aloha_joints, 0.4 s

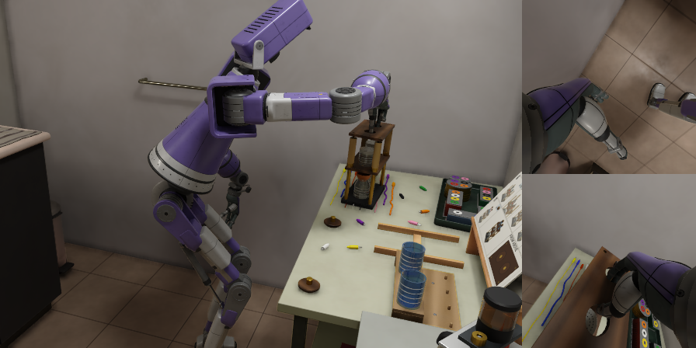R joints 123 14 -86 77 93 -59 0, 571 98 1036, 0 0 -100, 46 89 0, 49, tips 15 14 124, 24 77 125, 7 78 125, -10 43 56. L joints -5 24 13 63 43 -59 19, 17 366 485, -53 -61 -59, -30 -52 80, 96, tips 15 12 123, 21 -106 124, 4 -106 125, -13 -107 122. Torso joints 406. Base. Camera 71 -1608 1512, 5 93 -37, 100 -3 5
[-0.079, 0.413, 0.233, 1.105, 0.759, -1.029, 0.340, 1.00, 0.015, 0.012, 0.123, 0.021, -0.106, 0.124, 0.004, -0.106, 0.125, -0.013, -0.107, 0.122, 2.148, 0.251, -1.495, 1.336, 1.632, -1.037, -0.003, 0.51, 0.015, 0.014, 0.124, 0.024, 0.077, 0.125, 0.007, 0.078, 0.125, -0.010, 0.043, 0.056, 0.406, 0.000, 0.000, 0.000]

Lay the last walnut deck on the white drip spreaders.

[-0.079, 0.413, 0.233, 1.105, 0.759, -1.029, 0.340, 1.00, 0.015, 0.012, 0.123, 0.021, -0.106, 0.124, 0.004, -0.106, 0.125, -0.013, -0.107, 0.122, 2.135, 0.253, -1.500, 1.342, 1.620, -1.025, 0.001, 0.35, 0.017, 0.029, 0.122, 0.024, 0.069, 0.124, 0.006, 0.071, 0.123, -0.010, 0.043, 0.055, 0.406, 0.000, 0.000, 0.000]
